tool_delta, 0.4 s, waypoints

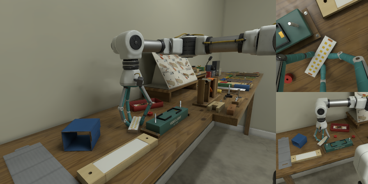R -25 244 539, 0 100 0, -99 0 14, 34, tips 0 -28 199, 17 13 198, -16 13 198. Camera 256, -1 22 97, 100 3 0

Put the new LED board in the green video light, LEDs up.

R500500478500500500485t500519495i493486496m508484495
